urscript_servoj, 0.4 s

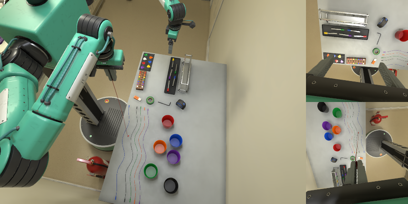R joints 109 47 -78 127 115 -103 -19, 407 -179 651, 2 -2 -100, -98 -21 -2, 4. L joints 76 54 -78 109 82 -93 54, 555 272 429, 0 0 -100, 0 -100 0, 110. Torso joints 917. Camera 656 -499 1182, -13 44 -89, 96 28 0
servoj([1.8956, 0.8254, -1.3578, 2.2106, 2.0012, -1.8026, -0.3300]) # right
rq_move(246) # right
servoj([1.3314, 0.9356, -1.3677, 1.8980, 1.4344, -1.6182, 0.9434]) # left
rq_move(0) # left
set_torso([0.917])

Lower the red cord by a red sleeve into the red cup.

servoj([2.0666, 0.7292, -1.4845, 1.9817, 2.0507, -1.8082, -0.4651]) # right
rq_move(254) # right
servoj([1.3313, 0.9354, -1.3678, 1.8971, 1.4342, -1.6182, 0.9427]) # left
